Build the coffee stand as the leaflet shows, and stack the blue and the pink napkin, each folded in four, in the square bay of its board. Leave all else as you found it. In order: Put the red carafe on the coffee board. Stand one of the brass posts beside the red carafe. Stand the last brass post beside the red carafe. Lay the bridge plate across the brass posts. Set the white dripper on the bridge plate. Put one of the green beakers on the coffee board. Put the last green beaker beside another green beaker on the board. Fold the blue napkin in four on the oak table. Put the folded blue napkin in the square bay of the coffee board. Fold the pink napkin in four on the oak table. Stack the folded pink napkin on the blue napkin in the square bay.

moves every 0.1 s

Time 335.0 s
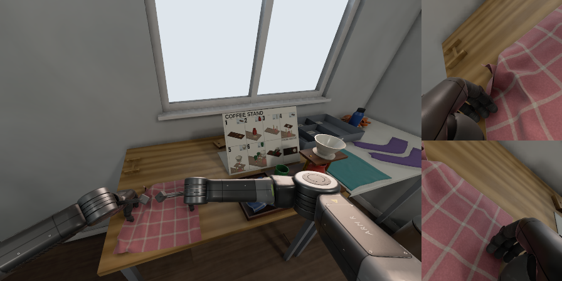C534 R482640347500600501480499598042t515518624i521575625m504575625r488576622l472578609e566583313 L428640336500600500520500402042t515481625i521425626m504425625r487424622l473422609e379592254

Li500500499
hold
Rt500501501
Ri501500500
Ri501498500m500499501r500498500l500497500 Lt500498499m500501500r500502500l500501500
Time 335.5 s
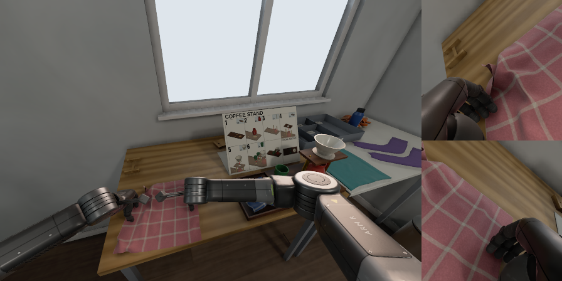C534 R482640348500600500480500598042t515518625i521575625m504575625r488576622l472578609e566583313 L428640336500600500520500402042t515482625i521425625m504425625r487424622l473422609e379592254

Rt500505500i500495500m500495500r500495500l500494500 Lt500495500i500504501m500505501r500506500l500505500
Rt500506500r500495500 Lm500504500
R502502499i500495500m500495500r500495500l500494500 Li500504500m500505500r500506500l500505500
Rt500506500i500495500m500495500r500495500l500495500 Lt500495500i500506500m500505500r500506500l500505500
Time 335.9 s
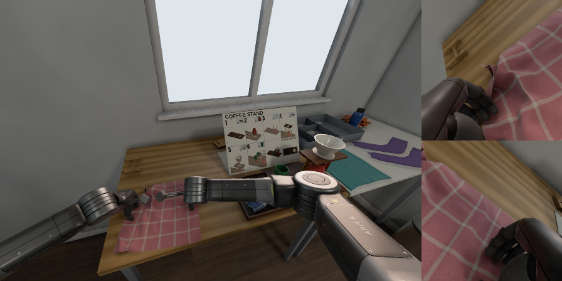C534 R482640347500600500480500598033t515521625i521569626m504570625r488570622l472570609e566583313 L428640336500600500520501402033t515478625i521429626m504430625r487431622l473428609e379592254

Rt500506499i500495500m500495500r500495500l501495500 Li500506500m500505500r500506500l500505500
Rt500506499i500494500m500495500r500495500l501495500 L500503499t500495500i500505500m500505500r500506500l500505500
Rt500506500i500494500m500495500r500495500l500495500 Lt500494500i500506500m500505500r500506500l500505500
R501503499i500494500m500495500r500495500l500495500 Li500506500m500505500r500506500l500505500
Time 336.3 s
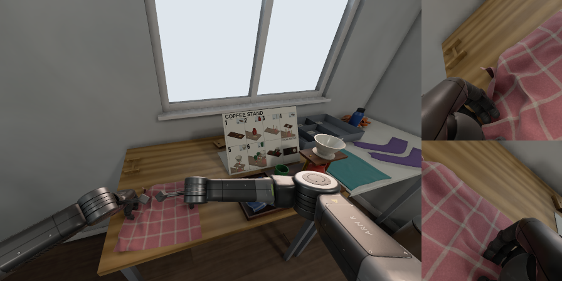C534 R482640348500600500480500598021t515527625i521563626m504563625r488563622l472564609e566583313 L429640336500600500520500402024t514474625i521436626m504436625r487439622l472434609e379592254

Rt500504500i500494500m500495500r500495500l500495500 L500502499t501493500i500506500m500505500r500506500l500505500
Rt500506500i500494500m500495500r500495500l500495500 Lt501493499i500507499m500505500r500506500l500505500
Ri500494500m500495500r500495500l500495500 Lt500492499i500507499m500505500r500506500l500505500
Rt501506500i500494500m500495500r500495500l500495500 Lt500493499i500506500m500505500r500506500l500505500
